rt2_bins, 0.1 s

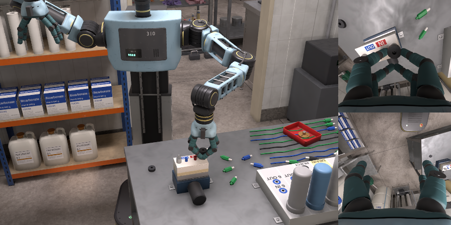R 363 -330 490, 0 0 -100, 0 100 0, 112, tips 19 -66 131, 19 66 131, -19 66 131, -19 -66 131. L 567 235 147, 0 0 -100, 10 99 0, 20, tips 18 17 130, 19 -19 131, -19 -6 127, -19 5 127. Base. Camera 1599 171 908, -86 -4 -50, -3 100 -2

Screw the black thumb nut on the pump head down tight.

0 128 128 128 128 128 128 0 128 128 128 128 128 128 128 128 128 128 128 128 126 126 128 128 128 84 242 128 128 128 128 128 128 128 128 128 128 128 128 128 128 128
